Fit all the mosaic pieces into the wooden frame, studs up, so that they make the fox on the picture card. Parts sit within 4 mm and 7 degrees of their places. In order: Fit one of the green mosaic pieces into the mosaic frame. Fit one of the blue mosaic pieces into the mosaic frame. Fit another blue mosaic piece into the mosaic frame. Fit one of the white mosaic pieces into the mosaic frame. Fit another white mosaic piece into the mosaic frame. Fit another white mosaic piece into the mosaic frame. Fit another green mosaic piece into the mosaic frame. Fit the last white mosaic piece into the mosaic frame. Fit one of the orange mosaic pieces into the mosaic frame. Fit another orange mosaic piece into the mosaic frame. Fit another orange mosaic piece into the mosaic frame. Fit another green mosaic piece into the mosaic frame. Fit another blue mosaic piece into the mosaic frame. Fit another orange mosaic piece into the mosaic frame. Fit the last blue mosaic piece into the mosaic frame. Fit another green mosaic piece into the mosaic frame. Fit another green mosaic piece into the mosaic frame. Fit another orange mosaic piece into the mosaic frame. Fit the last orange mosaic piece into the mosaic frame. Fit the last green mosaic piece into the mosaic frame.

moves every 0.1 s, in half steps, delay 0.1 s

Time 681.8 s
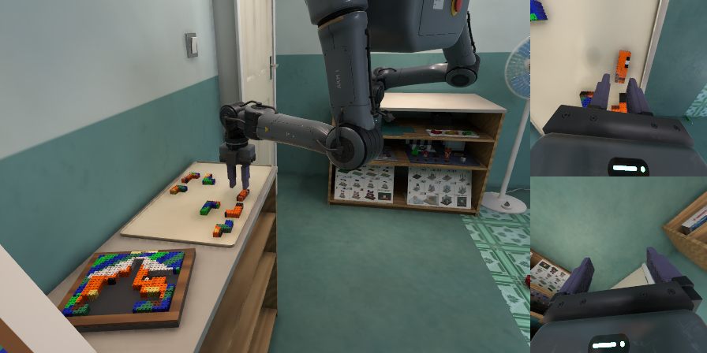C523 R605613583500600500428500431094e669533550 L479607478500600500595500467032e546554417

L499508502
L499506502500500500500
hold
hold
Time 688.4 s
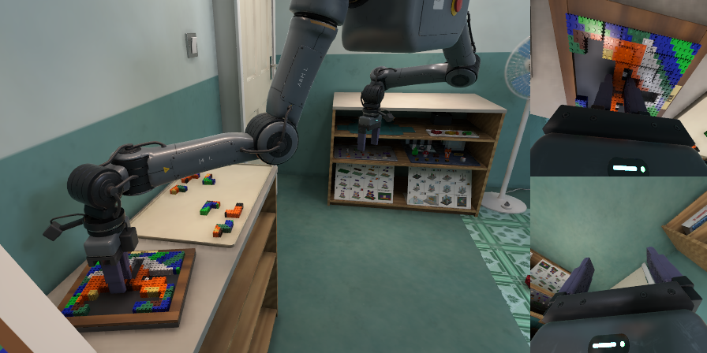C523 R605613583500600500428500431094e669534550 L427612379500600500495500600025e503551422

hold
hold
L499482502
L501464503500502500507
L504460512500508500500
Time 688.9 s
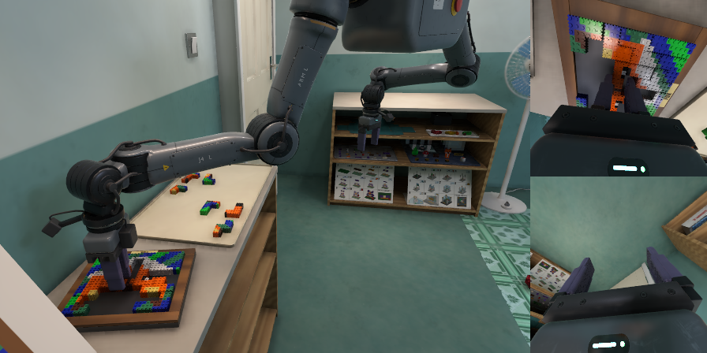C523 R605613583500600500428500431094e669534550 L427610380500600500495500600025e503551421

L511466531500520500500
L523476561501540498500
L534486589501556498500e564518521
L539494604500566500500
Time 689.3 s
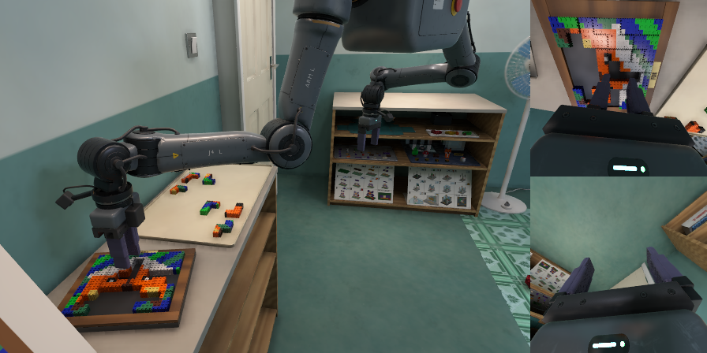C523 R605613582500600500428500431094e669534550 L430603390500600500518500598032e510553419

L540500610500570500500
L537500610501570498500
L537500610501570498500
L540500610502572501500
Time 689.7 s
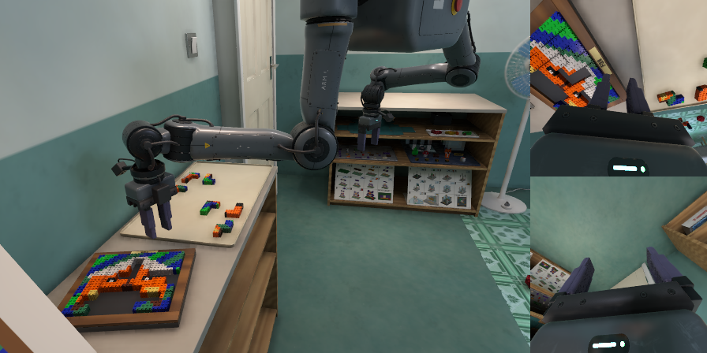C523 R605613583500600500428500431094e669533550 L439602414500600499566500575032e525556424

L540502610502572501500
L540502610501570498500
L535502609501568498500
L534506604503568499500
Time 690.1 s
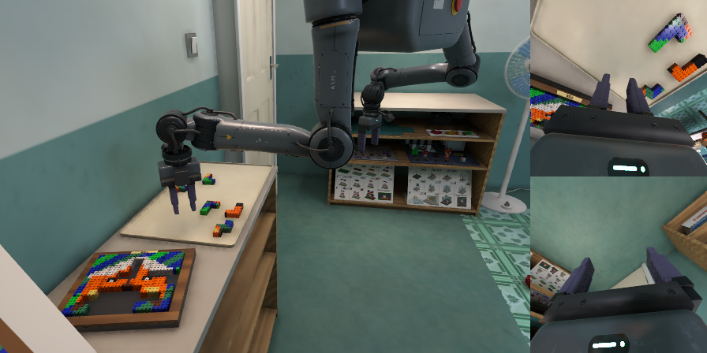C523 R605613583500600500428500431094e669533550 L448602439500600499596500530032e536556427

L534510597502564501500
L527514574500550500500
L517518548501534498500
L507522526501520498500
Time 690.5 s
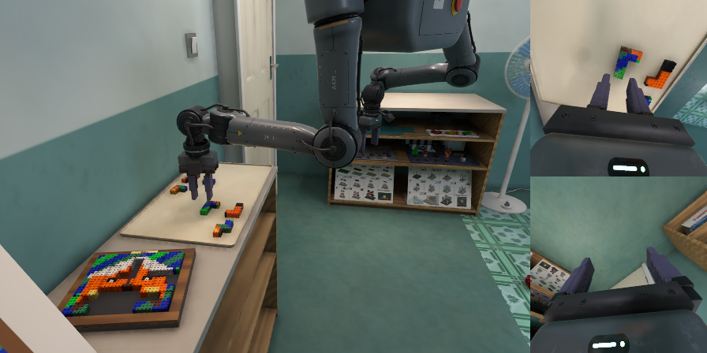C523 R605613583500600500428500431094e669533550 L455605457500600499599500486032e539556427

L503520511
L501514503
L498508499502500501500
L498504499
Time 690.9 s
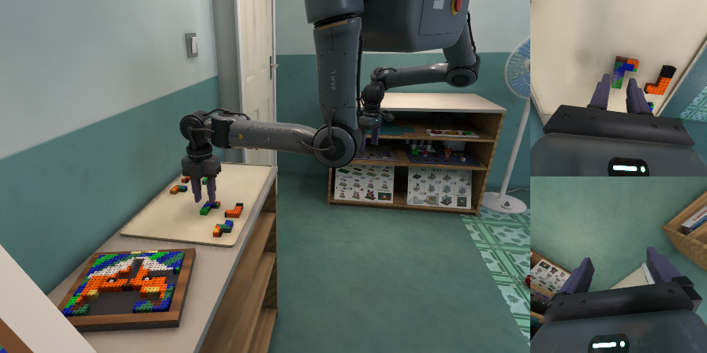C523 R605613583500600500428500431094e669533550 L456608460500600500598499481032e540556428

hold
hold
L498508499500498500500
L498518499500496500500
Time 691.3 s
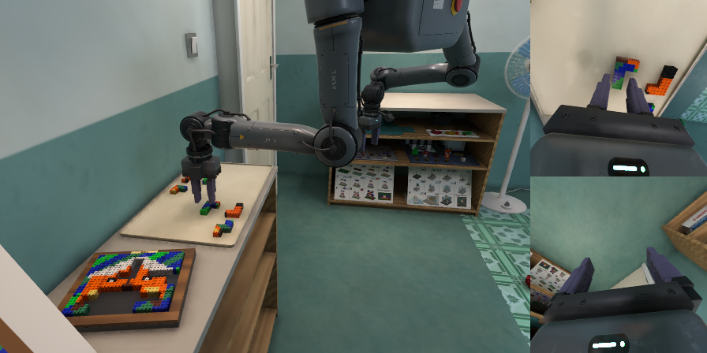C523 R605613583500600500428500431094e669533550 L455609460500600500598500481032e540556428

L500524500
L500522500
L498516499
L498508499
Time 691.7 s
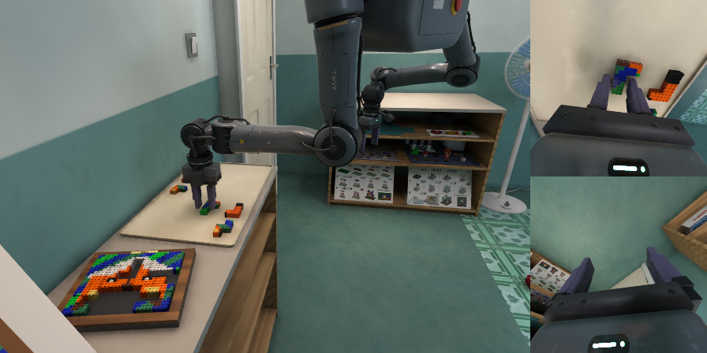C523 R605613583500600500428500431094e669533550 L455614460500600500598500482032e540556429

hold
hold
L501500498500500500478
hold
L500500500
